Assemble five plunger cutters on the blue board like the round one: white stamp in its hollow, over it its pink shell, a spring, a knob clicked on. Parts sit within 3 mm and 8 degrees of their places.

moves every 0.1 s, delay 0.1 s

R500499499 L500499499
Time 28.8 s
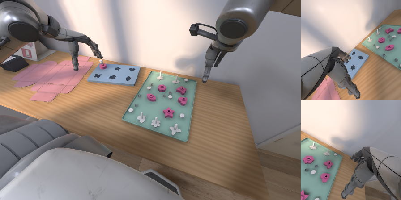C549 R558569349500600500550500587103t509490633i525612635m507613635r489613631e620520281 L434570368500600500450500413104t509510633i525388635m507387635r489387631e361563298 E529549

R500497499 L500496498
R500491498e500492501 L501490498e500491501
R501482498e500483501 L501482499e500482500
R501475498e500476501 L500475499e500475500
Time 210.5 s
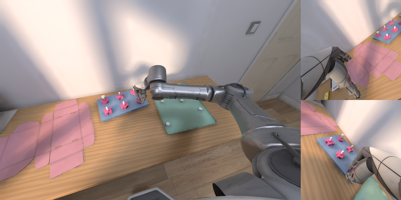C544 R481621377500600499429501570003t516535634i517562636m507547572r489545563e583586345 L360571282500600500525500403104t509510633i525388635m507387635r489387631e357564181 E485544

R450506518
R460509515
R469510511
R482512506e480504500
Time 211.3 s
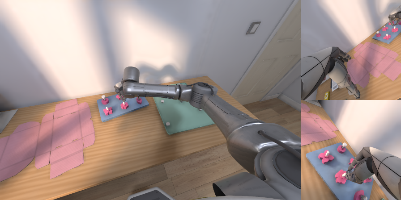C544 R458628386500600500429500570003t516535634i517562636m507547572r489545563e562588347 L361571282500600500525500403104t509510633i525388635m507387635r489387631e357564180 E485544

hold
hold
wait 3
R501502500
R502505500
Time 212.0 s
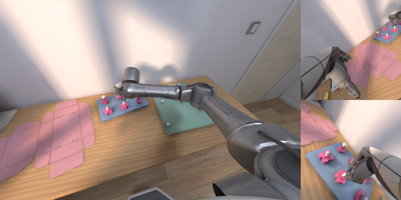C544 R458629386500600500429500570003t516535634i517562636m507547572r489545563e562589347 L361571282500600500525500403104t509510633i525388635m507387635r489387631e357564180 E485544

R502508499
R502509499
R501511499
R501511499
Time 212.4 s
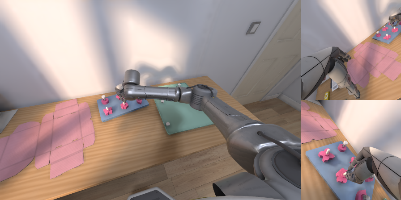C544 R458633386500600500429500570003t516535634i517562636m507547572r489545563e563591346 L361571282500600500525500403104t509510633i525388635m507387635r489387631e357564180 E485544

R501510499
R501508500
R501505499
R501502499
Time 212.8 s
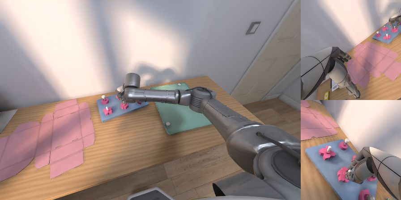C544 R458637386500600500429500570003t516535634i517562636m507547572r489545563e562593345 L361571282500600500525500403104t509510633i525388635m507387635r489387631e357564180 E485544

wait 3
Rt500504499i501496499
Rt500499500i500499500
Ri500501500
hold
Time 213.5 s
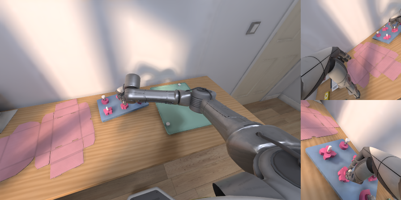C544 R458637386500600500429500570004t516534635i517562637m507547572r489545563e562593345 L361571282500600500525500403104t509510633i525388635m507387635r489387631e357564180 E485544

Rt500499500i500501500
R501497499i500502500
R501496499t499495500i499506500
R501493500t499493500i499510499m500499503r500499504
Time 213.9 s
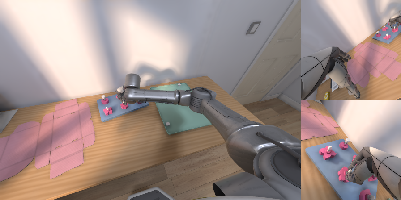C544 R458636386500600500429500570006t516533635i517564636m507547572r489545563e562593345 L361571282500600500525500403104t509510633i525388635m507387635r489387631e357564180 E485544

R504486500t499492499i499510499m500500506r500499506
R509478501500499500500t499496500r500499506
R522477505500497500500t500499500m500501503
R537481509500495500500t500502500m500500502r500500502
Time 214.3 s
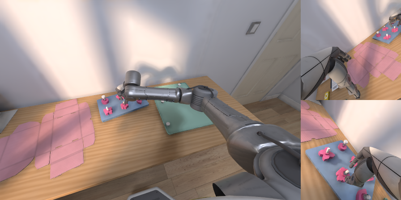C544 R460630386500600500428500569020t514525634i516575635m507547578r489544569e567589347 L361571282500600500525500403104t509510633i525388635m507387635r489387631e358564180 E485544

R550487512500493500500e545483499
R558491513500492500500m499500502r500500501
R562493514500491500500
R563495515499491500500m500500501
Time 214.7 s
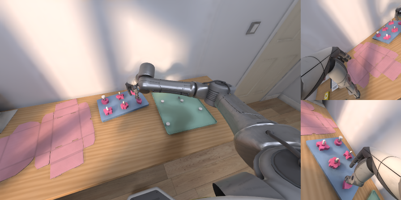C544 R484625392500600501420499560018t515527634i516575635m506547580r489544571e587583344 L361571282500600500525500403104t509510633i525388635m507387635r489387631e357564180 E485544

R563497515499491500500
R562499515499491500500
R562499515500491500500
R562500515500491500500
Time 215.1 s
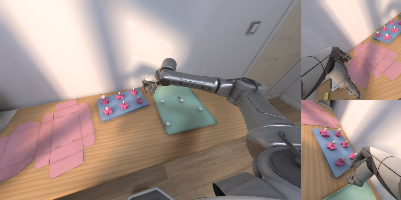C544 R510624399499600500413499549018t515527634i516575635m507547580r489544571e605575338 L360571282500600500525500403104t509510633i525388635m507387635r489387631e357564180 E485544

R563502515500491499500
R563503515500491499500
R561507514500491500500
R559510514500492500500
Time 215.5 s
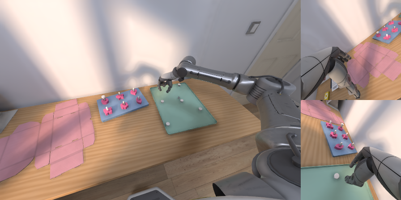C544 R535626405499600501407499537018t515527634i516575635m507547580r489544571e617571331 L360571282500600500525500403104t509510633i525388635m507387635r489387631e357564180 E485544

R553514512499492499500
R545517510499493499500
R532521507500494499500e499506500
R521523504500495499500
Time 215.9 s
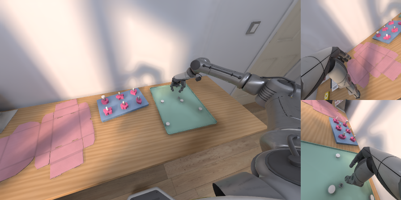C544 R553632409499600500404500529018t515527634i516575635m507547580r489544571e619572329 L360571282500600500525500403104t509510633i525388635m507387635r489387631e357564180 E485544

R510519502
R504514500
R501507499
R501502499501500500500
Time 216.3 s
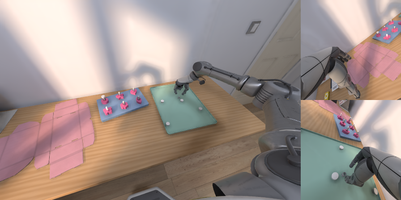C544 R557639410500600499403500525018t515527634i516575635m507547580r489544571e618574329 L360571282500600500525500403104t509510633i525388635m507387635r489387631e357564180 E485544

hold
hold
R500506499t500501500i500498500
R501513498t501504500i500495500
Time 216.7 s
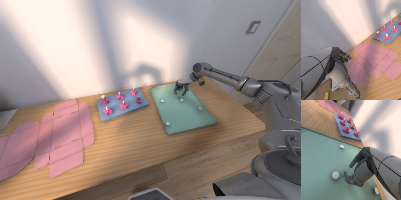C544 R557641410500600500403500525017t515527634i516575635m507547580r489544571e618575329 L360571282500600500525500403104t509510633i525388635m507387635r489387631e357564181 E485544

R501516498
R501514499t501504500i500495500
R500510499t500504500i500495500
R500505499i500495500
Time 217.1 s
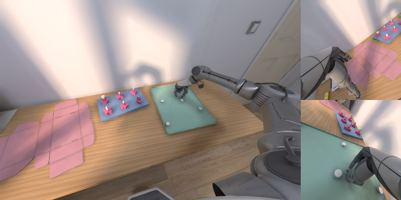C544 R557647410500600500403500525009t516532634i516569636m507547580r489544571e617578328 L360571282500600500525500403104t509510633i525388635m507387635r489387631e357564181 E485544

R500501499t501503500i501495500
Rt501503500i501494500
Rt501504500i501494500
Ri501494500
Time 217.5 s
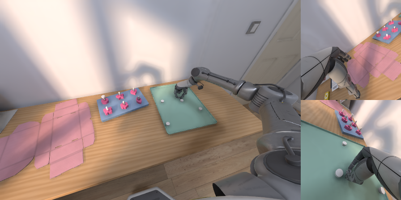C544 R557647410500600500403500525004t516535634i517564636m507547580r489544571e617579329 L360571282500600500525500403104t509510633i525388635m507387635r489387631e357564181 E485544

Rt500502499i500496498
Rt500505498i501493497m500500497r500500497
hold
Rt501507499m500500496r500500497
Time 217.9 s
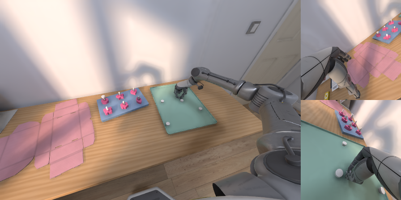C544 R557647410500600500403500525003t516535634i517562635m507547578r489544569e617579328 L360571282500600500525500403104t509510633i525388635m507387635r489387631e357564181 E485544

R501498499m500500497r500500497
R500488499m500500497r500500497
R498475499m500500497r500501497
R491464497
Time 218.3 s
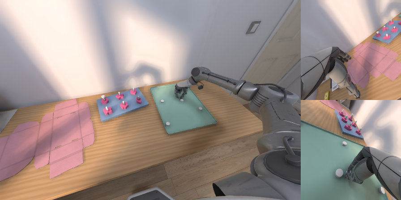C544 R557644410500600500403500526003t516535635i517562635m507547575r490544566e618576328 L360571282500600500525500403104t509510633i525388635m507387635r489387631e357564180 E485544

R481460493m500500497r500501498e501479505
R467461489
R454465486
R445474483
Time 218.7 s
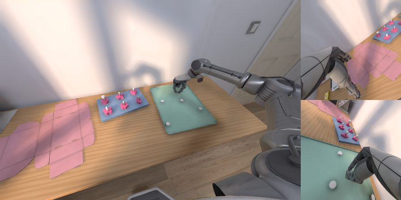C544 R544627406500600500403500526003t516535635i517562635m507547572r489545563e618569330 L360571282500600500525500403104t509510633i525388635m507387635r489387631e357564181 E485544

R441482482
R439489480
R438492481
R438495481e469505519
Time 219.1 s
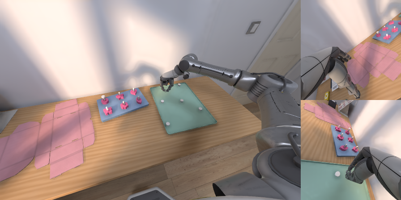C544 R522622399501600500403501526003t516535635i517562635m507547571r489545563e609570337 L360571282500600500525500403104t509510633i525388635m507387635r489387631e357564181 E485544

R438498481
R439499480
R439499480
R439499480
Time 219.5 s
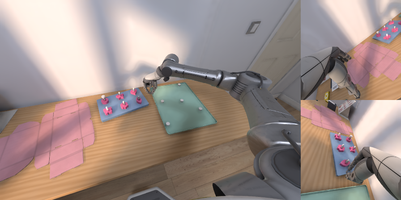C544 R496621392501600500403501526003t516535635i517562635m507547571r489545563e594573344 L360571282500600500525500403104t509510633i525388635m507387635r489387631e357564181 E485544

R438500480
R438500481
R439500481
R440500481
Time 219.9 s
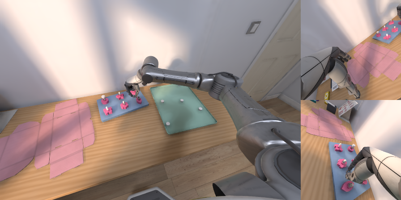C544 R469622384501600500403501525003t516535635i517562635m507547571r489545563e573577350 L360571282500600500525500403104t509510633i525388635m507387635r489387631e357564181 E485544

R441502481e447504504
R444504483e449504501
R451505485e453503499
R461508487
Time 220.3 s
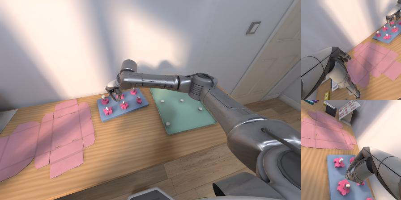C544 R445623377501600500403501525003t516535635i517562635m507547571r489545563e552579351 L361571282500600500525500403104t509510633i525388635m507387635r489387631e357564181 E485544

R470508490
R483510494
R492509497
R498507498
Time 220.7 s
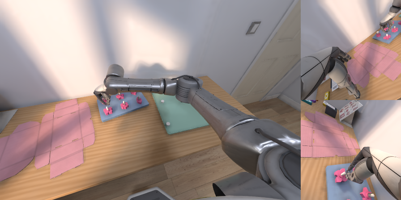C544 R433627374501600500403501525003t516535635i517562635m507547571r489545563e544581349 L361571282500600500525500403104t509510633i525388635m507387635r489387631e358564181 E485544

hold
hold
hold
hold
hold
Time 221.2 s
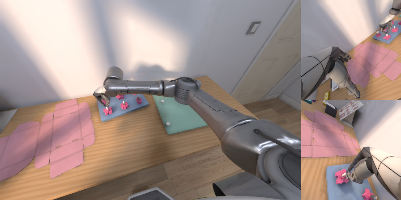C544 R433629373500600500403500525003t516535635i517562635m507547571r489545563e544582349 L361571282500600500525500403104t509510633i525388635m507387635r489387631e357564181 E485544

R502498500
hold
hold
R502499499
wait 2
R502502499
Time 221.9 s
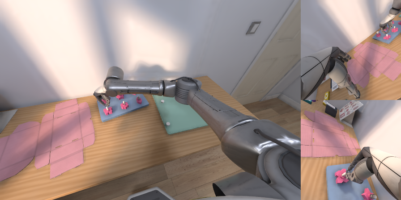C544 R433628374500600500403500525003t516535635i517562635m507547571r489545563e544582349 L361571282500600500525500403104t509510633i525388635m507387635r489387631e357564181 E485544

R502504499
R502507499
R501508499
R501511499
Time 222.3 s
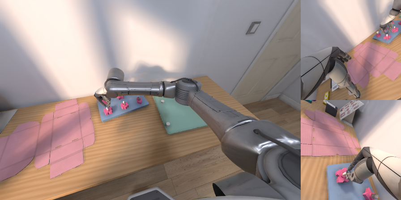C544 R433631373500600500403500525003t516535635i517562635m507547571r489545563e544584348 L361571282500600500525500403104t509510633i525388635m507387635r489387631e357564181 E485544

R501511499
R501510499
R501507499
R501505499
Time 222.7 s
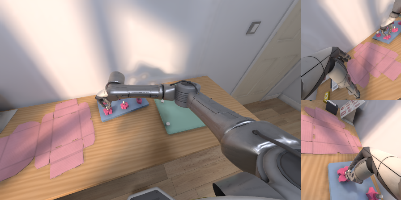C544 R433636373500600500403500525003t516535635i517562635m507547571r489545563e544586347 L361571282500600500525500403104t509510633i525388635m507387635r489387631e357564181 E485544

hold
R501500499
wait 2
Rt500504499i500497499
R501500499t500501500i500499500
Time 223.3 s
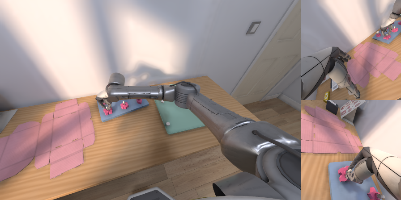C544 R433637373500600500403500525003t516535635i517562635m507547571r489545563e544587347 L361571282500600500525500403104t509510633i525388635m507387635r489387631e357564181 E485544

Rt500499500i500501500
R501499499t500499500
R502498499t500499500i500501500
R502497500t500499500i500501500
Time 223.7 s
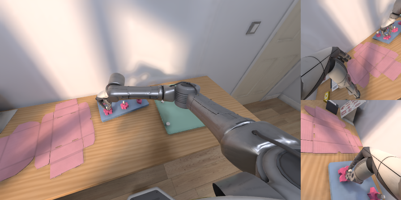C544 R433637373500600500403500525005t516534635i517564636m507547571r489545563e544587347 L361571282500600500525500403104t509510633i525388635m507387635r489387631e357564181 E485544

R501496500t499495500i499505500
R501493499t499493500i499509500m500500502r500499504
R504485500t498491500i499512500m500501504r500499506
R510477502t499492499i500510500m500500505r500499506
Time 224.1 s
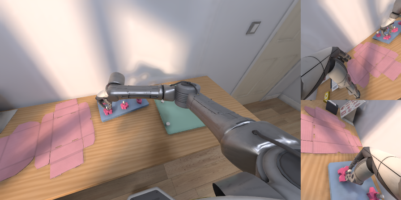C544 R434635373500600500403500525014t515528635i516571636m507547573r490544566e545585348 L361571282500600500525500403104t509510633i525388635m507387635r489387631e358564181 E485544

R524476506t499495499m499501504
R540481510i500503500m499500502r500500502
R554486515m500500502
R561490517m500500502e552489502
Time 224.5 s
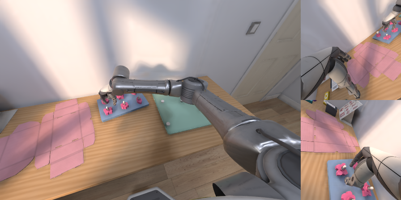C544 R445626377500600501403500526025t514522634i517579636m506548577r490544570e559581350 L361571282500600500525500403104t509510633i525388635m507387635r489387631e358564181 E485544

R565494518m500500502r500500501
R565496518
R566498518m500499501
R566500518
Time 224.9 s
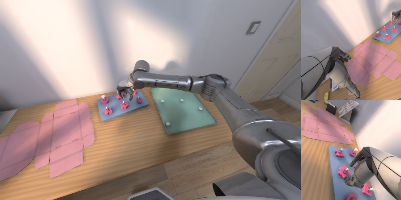C544 R471624384500600501403499526025t514522634i516579636m507548579r490544571e581578348 L361571282500600500525500403104t509510633i525388635m507387635r489387631e357564180 E485544

R566501518
R566502518
R565506518
R563509518
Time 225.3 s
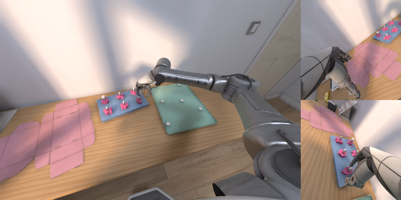C544 R498625392500600501403499525025t514522634i516579636m507547580r490544572e600575341 L360571282500600500525500403104t509510633i525388635m507387635r489387631e357564180 E485544

R557514516e529493485
R550518513
R537522509
R524523506
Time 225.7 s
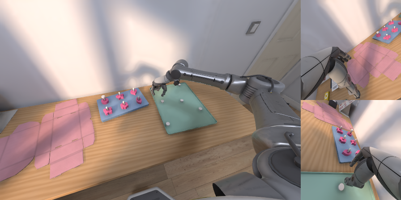C544 R520631398500600500403500525025t514522634i516579636m507547580r489544572e611574335 L360571282500600500525500403104t509510633i525388635m507387635r489387631e357564181 E485544

R512521503
R505515501
R501508499
hold
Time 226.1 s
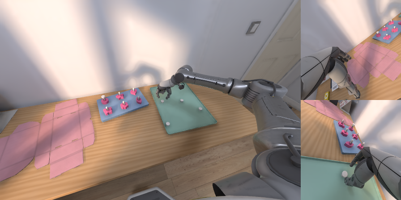C544 R525640399500600500403500525025t514522634i516579636m507547580r489544572e611577334 L360571282500600500525500403104t509510633i525388635m507387635r489387631e357564180 E485544

R500499499
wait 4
R500499499
hold
hold
hold
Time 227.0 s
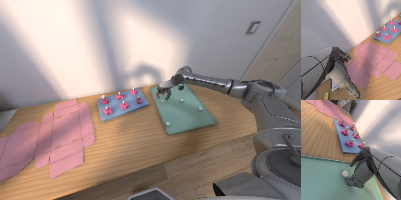C544 R524640399500600500403500525025t514522634i516579636m507547580r489544572e611577334 L360571282500600500525500403104t509510633i525388635m507387635r489387631e357564181 E485544

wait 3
R500507499t501503501i500496500
R500514499t501504501i500494500
R501516499t501505500
R501513500500500500500t501506500i500494500
R501509499t501505500i500494500
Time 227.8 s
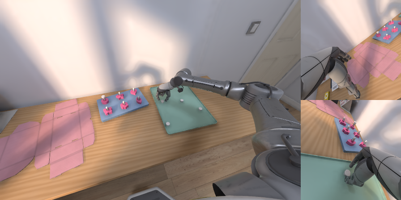C544 R524646399500600500403500525016t515527634i517573636m507547580r489544572e610580334 L360571282500600500525500403104t509510633i525388635m507387635r489387631e357564180 E485544

R501505499t501505500i500494500
Rt501505500i500494500
Rt501505500i500494500
Rt500503499i500495499r500500499
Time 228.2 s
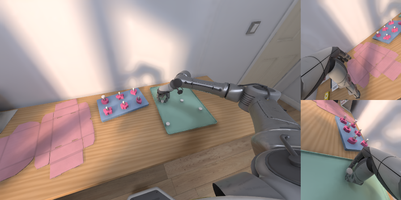C544 R524647399500600500403500525009t515531635i516568636m507547580r489544572e610581334 L360571282500600500525500403104t509510633i525388635m507387635r489387631e357564181 E485544

Rt500507498i501491497m500500498r500500497
Rt501509497i502491496m500500496
Rt501512497i502490497r500500497
Rt501512497m500500497r500500497
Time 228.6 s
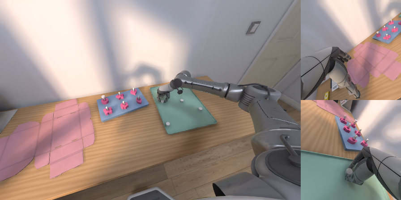C544 R524647399500600500403500525009t515531634i517566635m507547577r490544569e610581333 L360571282500600500525500403104t509510633i525388635m507387635r489387631e357564180 E485544

Rt501511498m500500497r500500497
R500498499t501510497m500500497r500500497
R500488500t501510497m500500497r500500497
R499477500t501510497m500500497r500501497
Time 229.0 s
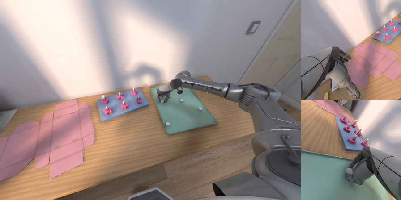C544 R524646399500600500403500525008t516532634i517567636m507547573r490544564e610580334 L360571282500600500525500403104t509510633i525388635m507387635r489387631e357564180 E485544

R495466502
R489460503t501510498m500500497r500501498
R479459508
R470464512t501510498m500501498r499501498
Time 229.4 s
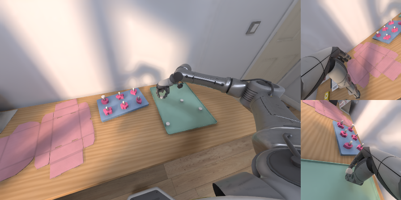C544 R519630401500600500403500525009t515532634i517567636m507547569r489545562e607574337 L360571282500600500525500403104t509510633i525388635m507387635r489387631e357564181 E485544

R461472515e465489522
R456480516
R453488517
R453495518
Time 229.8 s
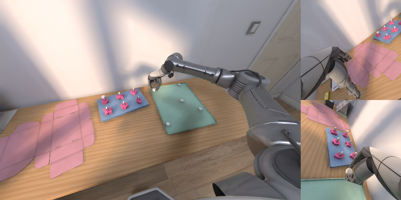C544 R502622408500600499403500525009t515532634i517567636m507548568r489546560e592571346 L360571282500600500525500403104t509510633i525388635m507387635r489387631e357564180 E485544

R453499518
R453501518
R455503517
R459506516
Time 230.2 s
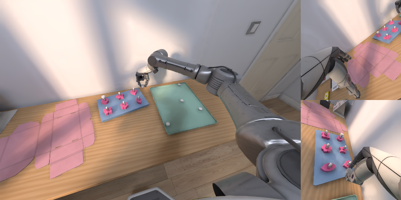C544 R484622415500600499403500525009t515532634i517567636m507548568r489546560e570572351 L360571282500600500525500403104t509510633i525388635m507387635r489387631e357564180 E485544

R467510513
R476512509
R487511505
R496510502
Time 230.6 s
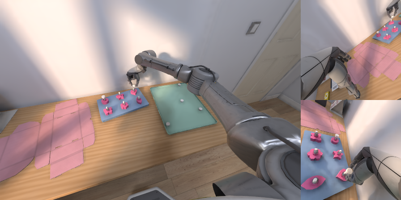C544 R471627420500600499403501525009t515532634i517567636m507548568r489546560e555573352 L361571282500600500525500403104t509510633i525388635m507387635r489387631e358564180 E485544

R500506500
hold
hold
hold
